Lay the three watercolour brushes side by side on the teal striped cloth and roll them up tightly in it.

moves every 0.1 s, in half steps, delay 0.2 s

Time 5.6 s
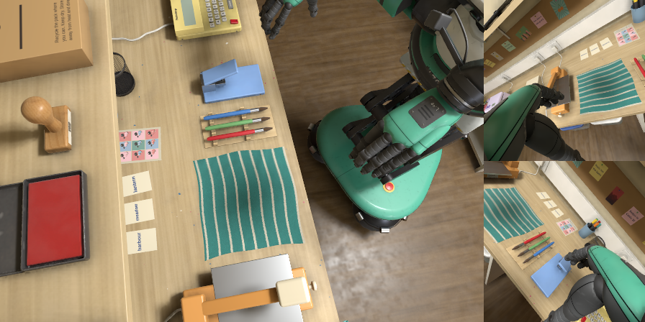C570 R532664397500600501413500450096t515488623i521606624m504606625r487607622l472604602e574634490 L564644314500600500587500550096t515512623i521394624m504394625r487393622l472396602e643624268

hold
B502503497
B506512489
B512524477
B519536466
L501502489 B525545457
B529552450
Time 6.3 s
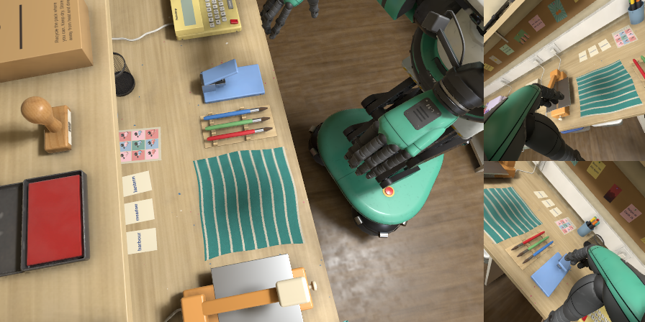C570 R532664396500600500411500454096t515488623i521606624m504606625r487607622l472604602e577634488 L561644312500600499589500546096t515512623i521394624m504394625r487393622l472396602e639624264

B532556444
B533558442
B532557444
B529554448
B526548454
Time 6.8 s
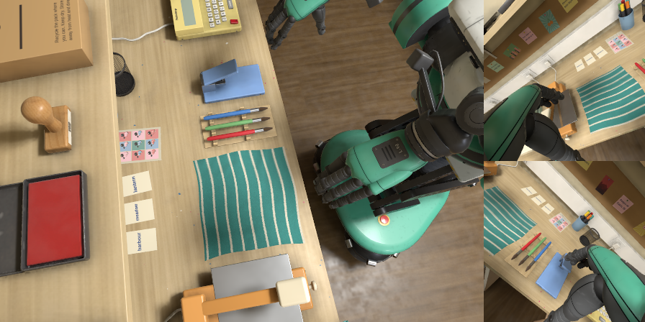C570 R534664386500600501404500471096t515488623i521606624m504606625r487607622l472604602e595634469 L547644297500600500596500529096t515512623i521394624m504394625r487393622l472396602e616624238

B521539462
B516528472
B509516484
hold
hold
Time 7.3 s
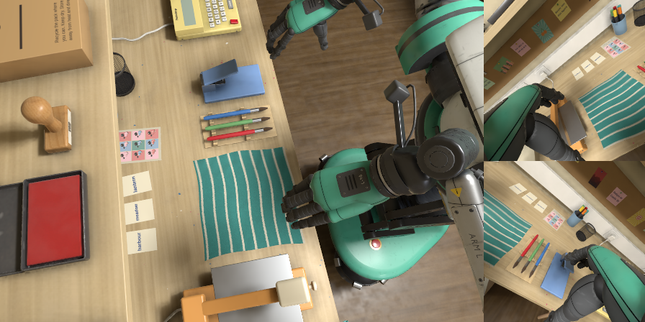C570 R534664378500600501401501484096t515488623i521606624m504606625r487607622l472604602e607634452 L535644288500600500599500516096t515512623i521394624m504394625r487393622l472396602e593624220

R504498505
hold
hold
hold
Rr500499500
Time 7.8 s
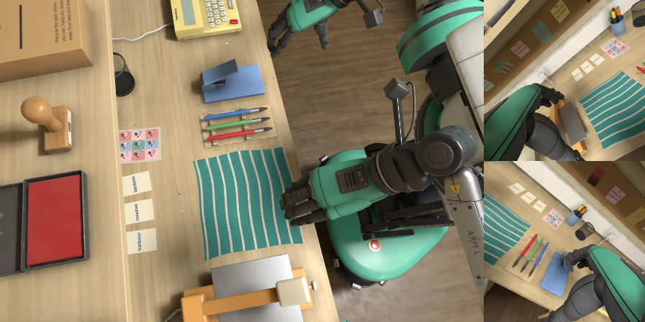C570 R534664379500600501401501484096t515488623i521606624m504606625r487607622l472604602e608634450 L535644289500600500599500515096t515512623i521394624m504394625r487393622l472396602e591624219

Ri501500500m501500500r500482501l500495503
Ri502500500r501452490l503467506
Rm502500500r502437461l507440489
Ri502500500r502455449l507442460
Rr502481459l502469454
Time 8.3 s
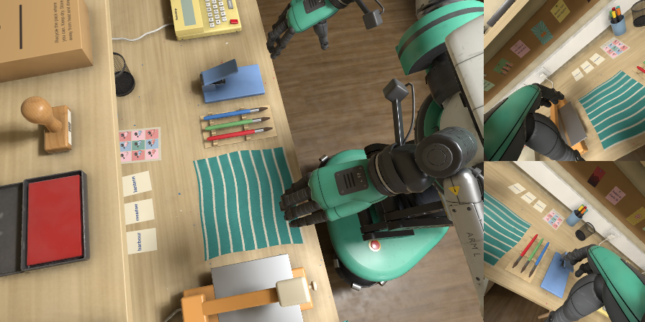C570 R534664379500600501401500484096t515488623i522605624m505606625r488572618l474584609e608634450 L535644289500600500599500515096t515512623i521394624m504394625r487393622l472396602e591624219

Rr501497482l500494469
Rr500500496l501501489
R501502503t500502501i500495501m500498500r500501495l501500496 L501500498t500498501i500502501m500502500r500502500l500501501
R497522519t500507501i500489501m500492500r500501496l501500498e515516506 L503510486500506500500t500493501i500507501m500508500r500508500l500505503
R493544539t500511501i500486501m500488500e551502502 L503524472500512500500t500489501i500511501m500512500r500512500l500508504
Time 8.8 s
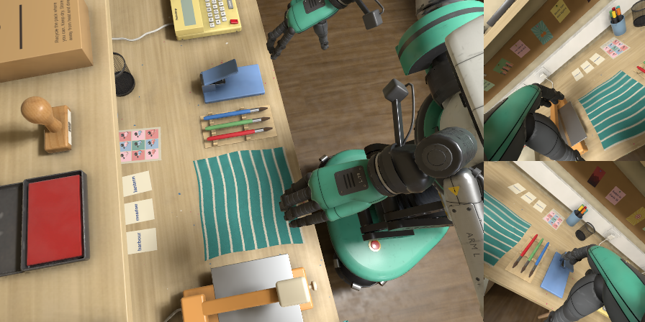C570 R534664379500600501401501484096t515488623i524604625m506606625r490540569l479539561e608635451 L535644289500600500599500515096t515512623i521395624m504394625r487394622l472396602e591624218

R490558553t500512501i500488500m500488500e573486495 L503532461500516500500t500488500i500513500m500512500r500512500l500508504
R487564554t500512500i500489500m500488500 L504538450500520500500t500488500i500511500m500512500r500512500l501508504
R480570546502502501500t500512500i500489500m500488500 L506544442500522500500t500488500i500512500m500512500r500512500l501507503
R477558526502516501500t500512500i500489500m500488500 L505550439500524500500t500486500i500512500m500512500r500512500l501510502
R477538506500536500500t500512500i500489500m500488500 L505548439500524500500t500487500i500512500m500512500r500512500l500512501
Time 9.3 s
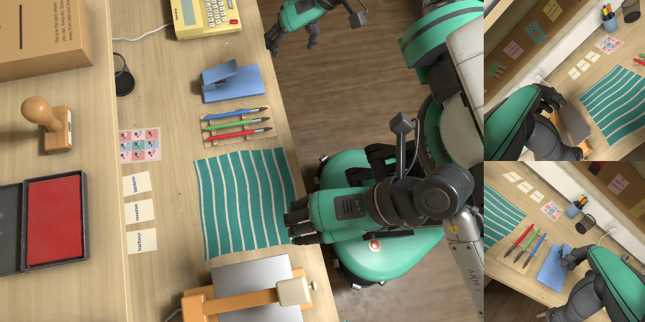C570 R531679390501600500401501484066t515505624i524584626m506588625r490540566l479539560e620633450 L536653279500600500600500501067t515494624i521413625m504412625r488412622l473408608e600634209

R480522487500548500500t500511500i500488500m500488500 L503534456500518500500t500489500i500512500m500512500r500512500l500511500
R480514478503550499500t500510500i500487500m500488500 Lt500492500i500505500m500505500r500505500l499511500
R481508476502542501500t500510500i500494500m500488500e392574511 Lt500498500i500504500m500505500r500505500l500504500
R484506487499534502500t500510500i500495500m500495500e420552498 Lt500498500l500504500
R488504489500528500500t500503500m500496500e455488490 Lt500497499i500504499
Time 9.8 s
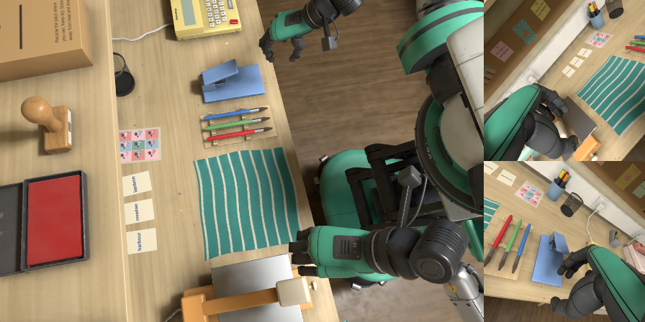C570 R526685388501600501401501517034t515520625i524568626m506571625r490540566l479539560e607637451 L536660270500600500599500488038t515479624i521427625m504426625r488426622l472424609e608642203

R490500485500524500500t500504500e472434476 L503498499t500501500i500501500l500501500
R487500477500524500500t500505499i499497499m500496499r500500499l500500499e471408465 Lt500496500i500503500m500501500l500501500
R482500470500534500500t500502500i500500499m500499500e457392444 Lt501488498i500506499m500504499
R477504463498546499500t500501500i500501500 Lt500499500i500499500m499500500
R472506458498552499500 Lm500499500
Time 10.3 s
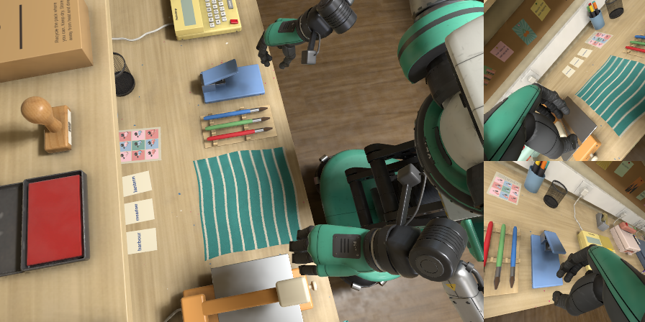C570 R523685385500600501409500541020t515529624i523564625m506564625r490540566l479539559e594633447 L536659270500600500599500489033t515477624i521430625m504429625r488428622l473426609e608642203

R470504457499552502500r500500501l500500501
R473504461499552502500e431458416
R475504462499552502500e428490431
R475508466498552499500e428512444
R477510467498552499500e430526452
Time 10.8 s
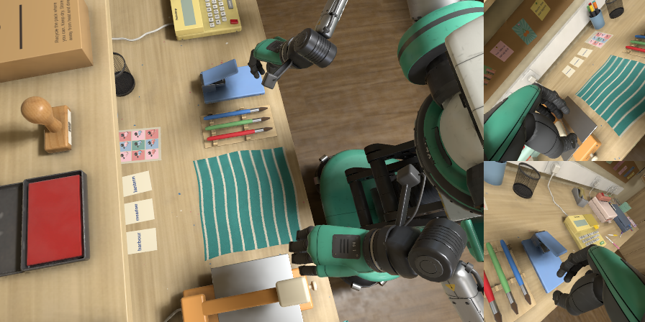C570 R516687375500600501436500576021t515529624i524565626m506565625r490540566l478539560e577611426 L536660270500600500599500489033t515477624i521429625m504429625r488428622l473426609e608641203

R478510473500552500500e436532458
R478518473500548500500e442532456
R472534467500536500500e445534453
R467554464499522502500e444550460
R467578472e446572474
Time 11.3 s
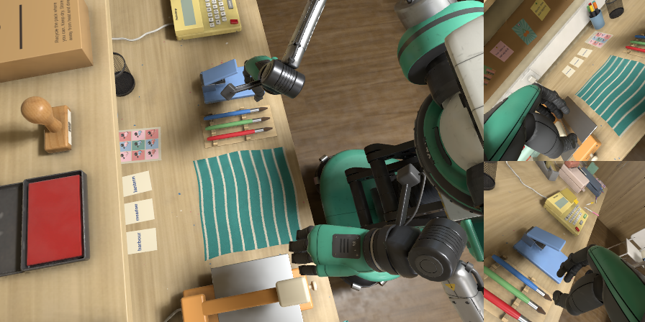C570 R510690367500600500474500597021t515529624i524565626m506565625r490540567l478539560e560617412 L536659270500600500599500489033t515477624i521429625m504429625r488428622l473426609e608642203

R474582482e458572489
R486554493e475550496
R495516497
hold
hold
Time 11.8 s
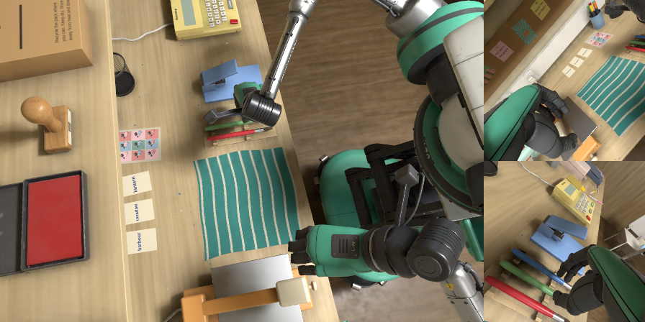C570 R503705362500600500481500598021t515529624i524565626m506565625r490540567l478539560e548631406 L536660270500600500599499489033t515477624i521429625m504429625r488428622l473426609e608642203

hold
hold
R501498503
hold
L500500500
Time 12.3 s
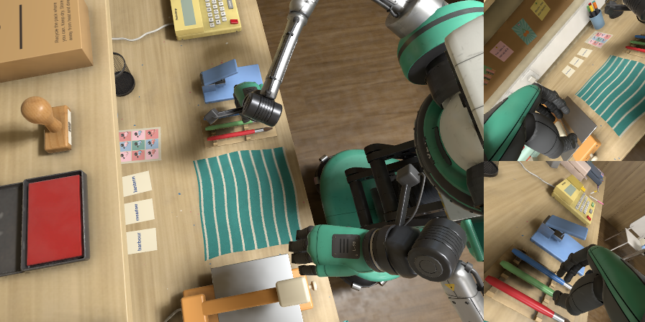C570 R503705362499600500480500598021t515529624i524565626m506565625r490540567l478539560e548631406 L536660270501600500599499489033t515477624i521429625m504429625r488428622l473426609e608642203

L499500502
hold
R500498500
R508472502500480500500
R520434504500452500500
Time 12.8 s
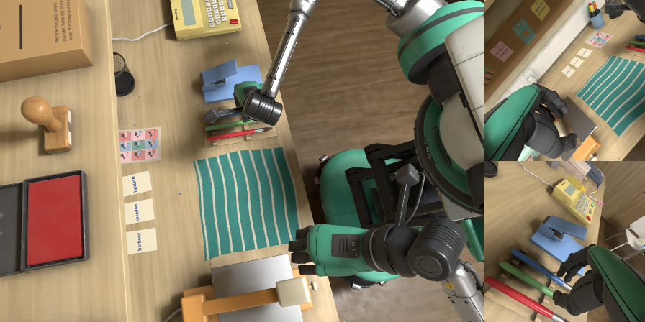C570 R503705362499600500480500598021t515529624i524565626m506565625r490540567l478539560e549631406 L536660271500600500599499489033t515477624i521429625m504429625r488428622l473426609e608642203

R531418510500432500500
R535428516500428500500
R533448519500428500500e559498581
R530458520500428500500e561516582
R530460520502428501500e565528584
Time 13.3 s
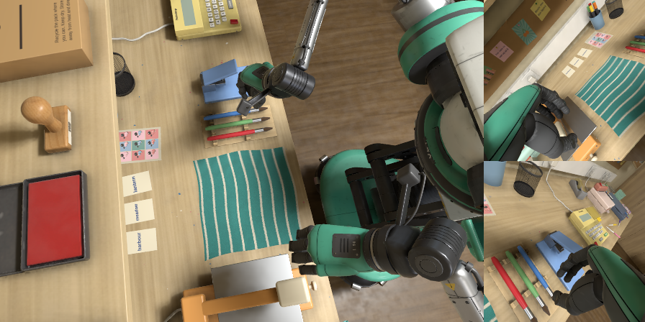C570 R509690364500600500438500579021t515529624i524565626m506565625r490540567l478539560e558625418 L536660271500600500599500489033t515477624i521429625m504429625r488428622l473426609e608641203

R532462521502428501500
R532460521500428500500
R534462522500428500500
R524472515500448500500
R511488508500474500500
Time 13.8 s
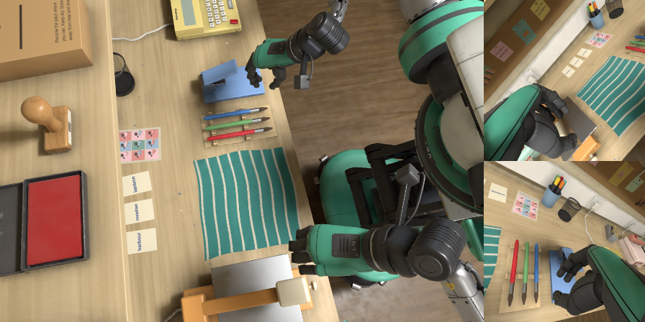C570 R518680369500600500402500521021t515529624i524565626m506565625r490540567l478539560e579635442 L536660271500600500599500489033t515477624i521429625m504429625r488428622l473426609e608641203

R502498501
hold
hold
hold
R500500504502502501500
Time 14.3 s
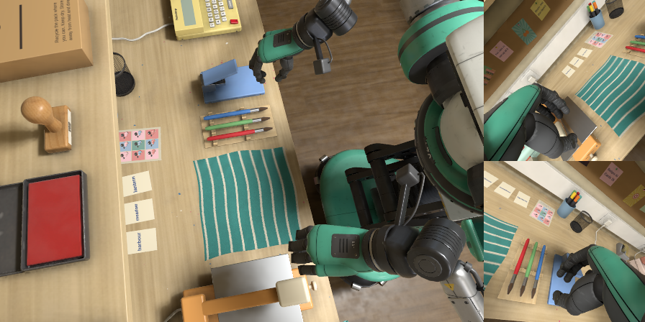C570 R519678370500600500400500509021t515529624i524565626m506565625r490540567l478539560e582639445 L536660270500600500599500489033t515477624i521429625m504429625r488428622l473426609e608641203

R498498508502504501500
R498498512500506500500
R499498520500506500500
R499498524500508500500e515500506
R497496528499510502500e519500508
R496494529499512502500e517502507
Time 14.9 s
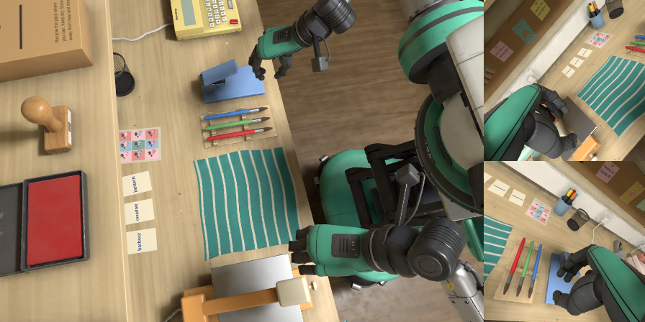C570 R519678373499600500401499513021t515529624i524565626m506565625r490540567l478539560e583639446 L536660270500600500599500489033t515477624i521429625m504429625r488428622l473426609e608641203

R498496533497512501500e522506509
R499498536498514499500e521508511
R498498538496514500500e524510510
R498500538496516500500e521514511
R501502537494516499500e521520511
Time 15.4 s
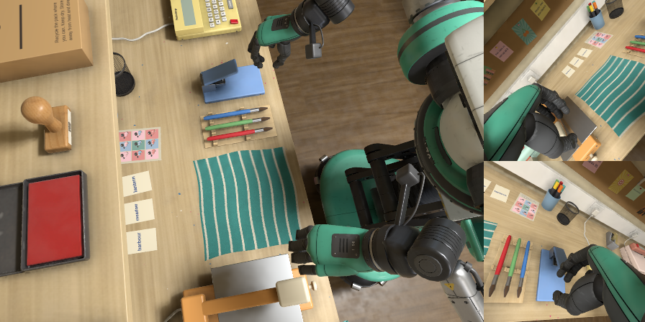C570 R518677380499600499403499523021t515529624i524565626m506565625r490540567l478539560e588641448 L536660271500600500599500489033t515477624i521429625m504429625r488428622l473426609e608642203

R502502535494516499500e521520511
R502504530494514499500e518522509
R500506525492512498500e514524507
R500508521490512497500e509526505
R501510514489510499500e507534504
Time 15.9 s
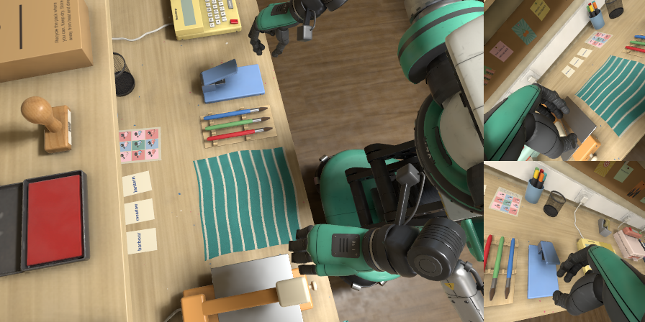C570 R518678389499600493406501535021t515529624i524565626m506565625r490540567l478539560e593646451 L536660271500600500599499489033t515477624i521429625m504429625r488428622l473426609e608641203

R501510507490508497500
R501510498490506497500
R500514491488504496500e496526500
R498512483490502497500
R496510478493498496500
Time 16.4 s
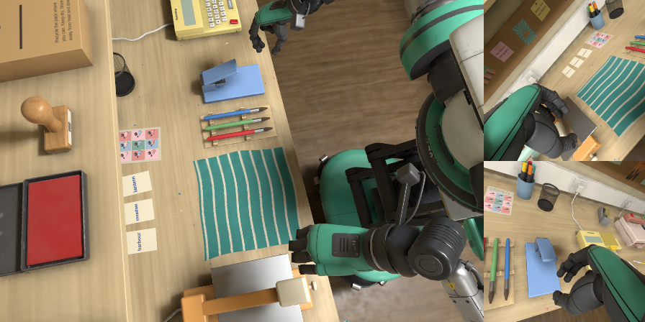C570 R518680391500599484410507542021t515529624i524565626m506565625r490540567l478539560e595652452 L536660271500600500599500489033t515477624i521429625m504429625r488428622l473426609e609641203

R497504471493496496500e464550490
R500504466494496499500e469532495 Le504498500
R499494463492496498500 L500502500500500500500
R496476457492494503500
R500514448495492497500
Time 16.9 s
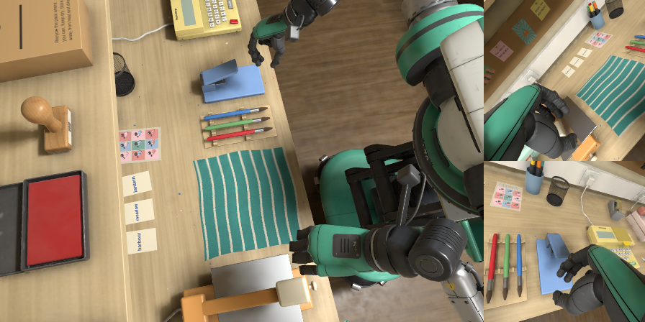C570 R517683385503598479409511540021t515529624i524565626m506565625r490540567l478539560e592650451 L536660270501600500599499489033t515477624i521429625m504429625r488428622l473426609e608641203

R494506438496490498500 L498502499
R492504433499488497500
R497500437503488499500
R499494454506490501500
R501490471509494505500
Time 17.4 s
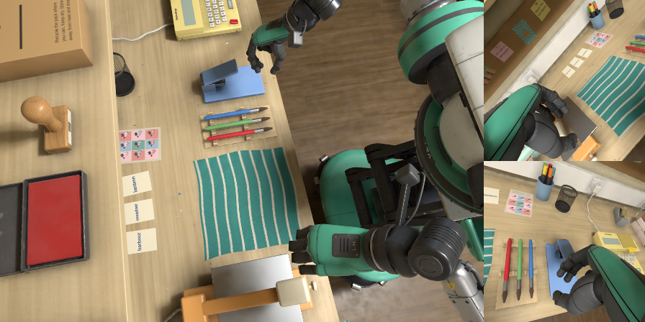C570 R517682377505598479407512535021t515529624i524565626m506565625r490540567l478539560e584652448 L536660271500600500599500489033t515477624i521429625m504429625r488428622l473426609e608641203

R501492476510494503500
R500494479510494503500
R499492481510494503500
R499492486512496504500e467524481
R501492489512498504500e469518481
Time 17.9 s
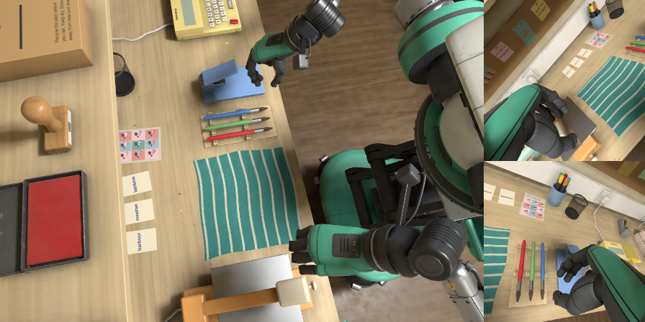C570 R517681369504599487405508530021t515529624i524565626m506565625r490540567l478539560e575650444 L536660270500600500599500489033t515477624i521429625m504429625r488428622l473426609e608641203

R499496493510498503500e481502488
R498492495510498503500
R499494497508500502500e491482491
R501496498506500501500e495482493
R500496500504500502500e498486495
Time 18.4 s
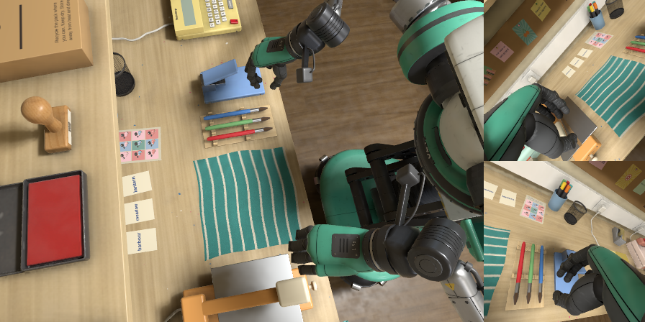C570 R516679367501600497404502528021t515529624i524565626m506565625r490540567l478539560e568650439 L536660270500600500599500489033t515477624i521429625m504429625r488428622l473426609e608641203

R500496500e498492495
R500498500502500501500
hold
hold
hold
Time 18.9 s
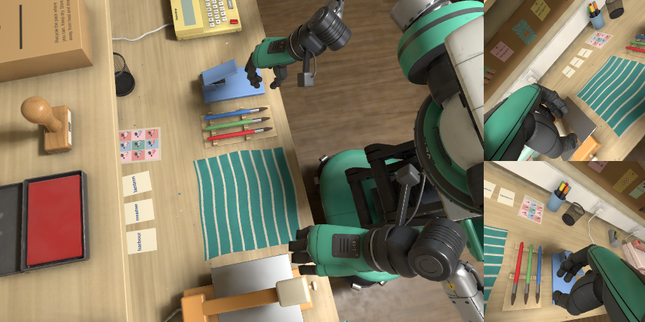C570 R516678367500600500404500528021t515529624i524565626m506565625r490540567l478539560e568648439 L536660270500600500599500489033t515477624i521429625m504429625r488428622l473426609e608641203

hold
hold
R502500496
R503500495
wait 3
R494502520498488508500
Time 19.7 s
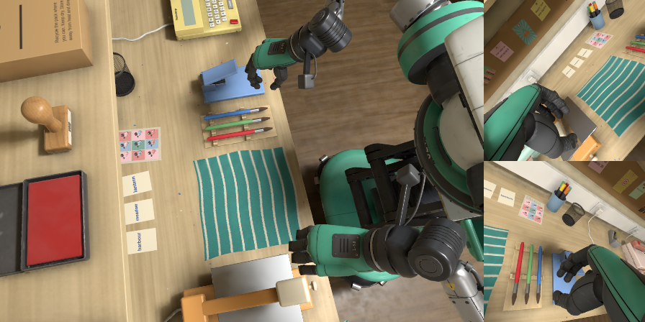C570 R516678366500600500404500528021t515529624i524565626m506565625r490540567l478539560e568648438 L536660270500600500599500489033t515477624i521429625m504429625r488428622l473426609e608641203

R490504540498476517500e569514550
R487506554495470522500e595520559
R487504554494470524500e600528555
R486504553497470523500
R486506553497470523500
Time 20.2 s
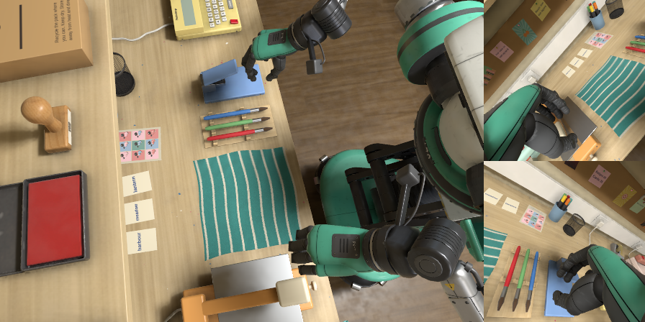C570 R514679373489599497401490512021t515529624i524565626m506565625r490540567l478539560e579650446 L536660271500600500599500489033t515477624i521429625m504429625r488428622l473426609e608641203

R486506553497470523500
R487508554495470522500e594548515 Le498500499
R488506553495470522500
R486506552495470522500
R486508553497470523500
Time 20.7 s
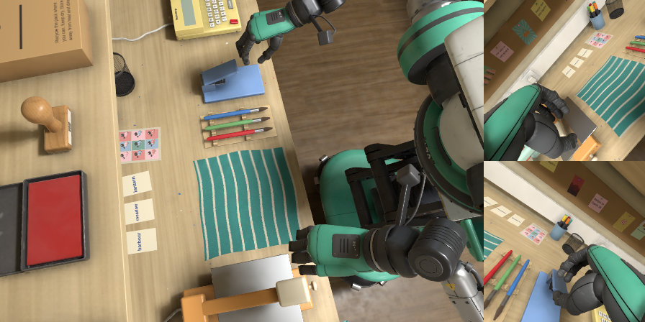C570 R509681387471595487406469484021t515529624i524565626m506565625r490540567l478539560e607662454 L536660270500600500599500489033t515477624i521429625m504429625r488428622l473426609e608642203

R485508555497470523500
R485506555497470523500e542538493
R485506555497472523500e527536492
R483506554497472523500
R485508551498472521500
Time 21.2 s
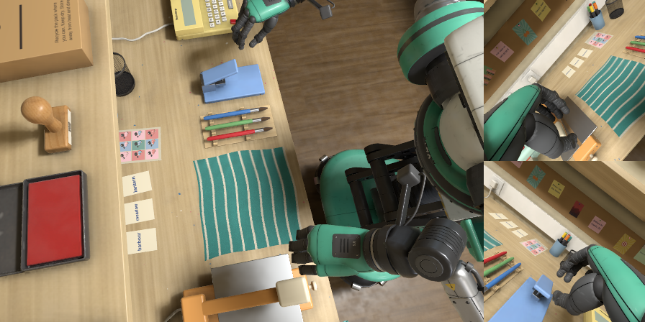C570 R505683399459588476419453465021t515529624i524565626m506565625r490540567l478539560e619669453 L536660270500600500599500489033t515477624i521429625m504429625r488428622l473426609e608641203

R489504533499482515500
hold
hold
hold
hold
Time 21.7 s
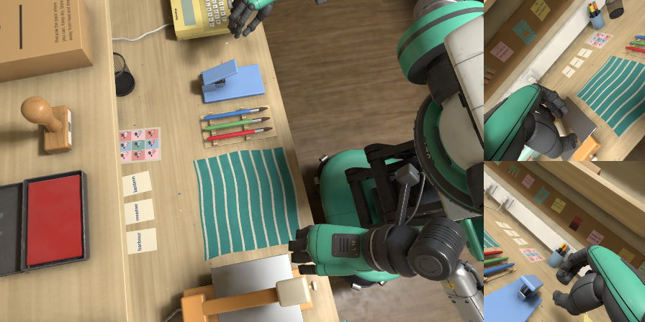C570 R502684407453582467432443454021t515529624i524565626m506565625r490540567l478539560e620675452 L536660271500600500599500489033t515477624i521429625m504429625r488428622l473426609e608641203

hold
R501498503
R500498504
hold
hold
R500500500
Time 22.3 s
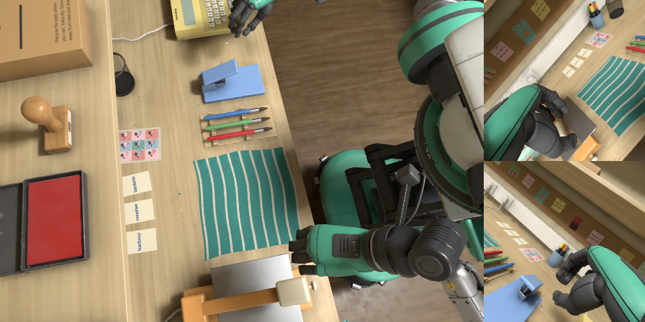C570 R502683407453582468432443454021t515529624i524565626m506565625r490540567l478539560e620675452 L536660270500600500599500489033t515477624i521429625m504429625r488428622l473426609e608641203

hold
Re497526494
Re492542489
Re490548485
R502500501500498500500e488546485
Re487548482
Re485550481
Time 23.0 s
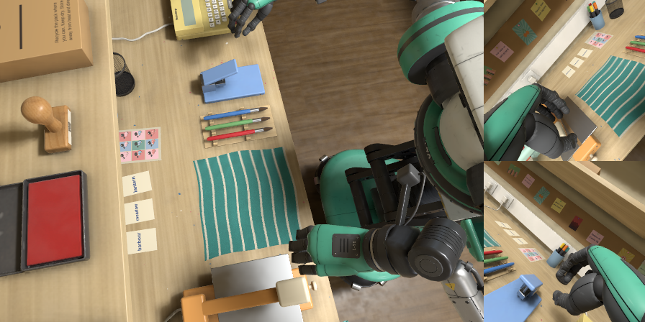C570 R502684407453582468432443454021t515529624i524565626m506565625r490540567l478539560e619682450 L536660271500600500599500489033t515477624i521429625m504429625r488428622l473426609e608641203

R500500500e483548477
Re486536484
hold
hold
hold
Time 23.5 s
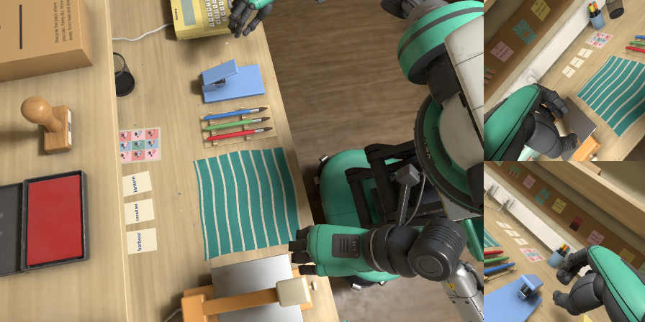C570 R502683407453582467433442454021t515529624i524565626m506565625r490540567l478539560e615693445 L536660270500600500599500489033t515477624i521429625m504429625r488428622l473426609e608641203

hold
R489504449499510502500
R475510397499518502500
R470512364498520504500
R472512363497518505500e443466513
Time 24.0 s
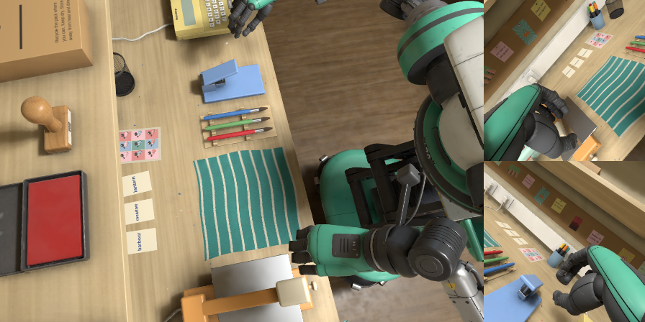C570 R501684405452582468431442455021t515529624i524565626m506565625r490540567l478539560e615693445 L536660271500600500599500489033t515477624i521429625m504429625r488428622l473426609e608642203

R478510378497518505500
R482510396497518505500e427494493
R487512414499518497500
R490510438504520480500e413512472
R493508458507520465500e404538450
